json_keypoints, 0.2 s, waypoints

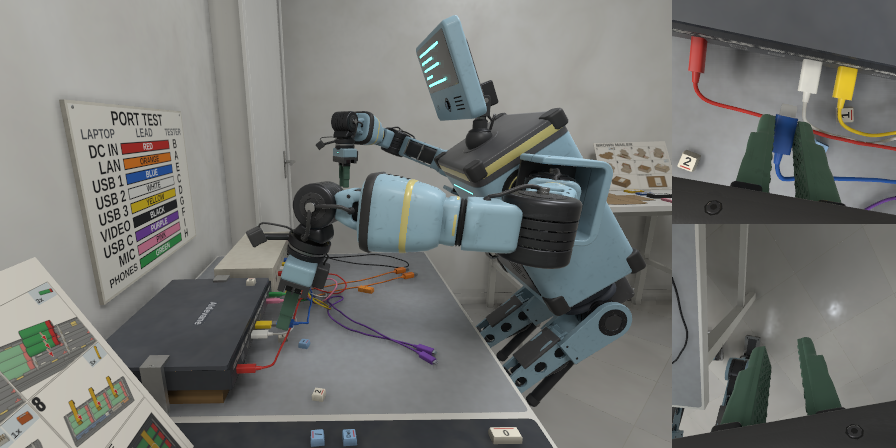R 511 -261 207, 3 1 -100, 35 -94 0, 23. L 618 469 86, 33 -2 -94, -4 -100 1, 16. Base. Camera 513 1049 398, 2 -97 -25, -100 -2 -3
{"right": {"points": [507.6, -262.3, 327.1, 503.9, -240.4, 207.2, 518.9, -280.6, 207.1]}, "left": {"points": [578.1, 471.6, 199.5, 617.0, 451.2, 86.4, 618.3, 487.2, 86.1]}, "base": [0.0, 0.0, 0.000]}

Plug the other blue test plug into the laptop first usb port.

{"right": {"points": [507.5, -262.4, 327.2, 503.7, -240.4, 207.4, 518.7, -280.7, 207.2]}, "left": {"points": [601.5, 484.2, 182.4, 641.3, 472.4, 69.4, 641.7, 492.4, 69.2]}, "base": [-0.1, 0.0, 0.000]}
